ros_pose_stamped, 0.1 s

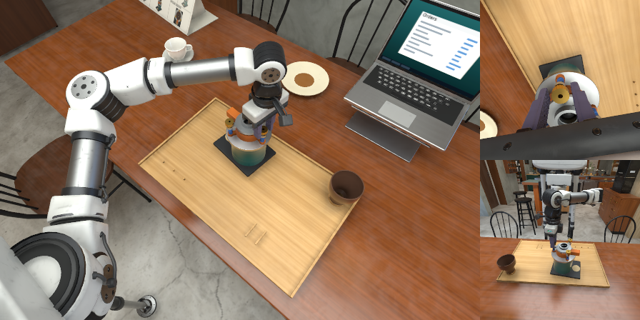R 764 -3 931, 0 0 -100, -98 18 0, 33. Base. Camera 385 -250 1537, 38 34 -86, 64 -77 -2
pose: {position: {x: 0.7637, y: -0.0032, z: 0.9314}, orientation: {x: 0.642, y: -0.767, z: 0.001, w: 0.000}}
gripper: {position: 0.0328}
base: {forward: 0.0000, left: 0.0000, turn_left: 0.000}

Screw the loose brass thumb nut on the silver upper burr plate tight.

pose: {position: {x: 0.7637, y: -0.0026, z: 0.9312}, orientation: {x: 0.821, y: -0.571, z: -0.001, w: 0.001}}
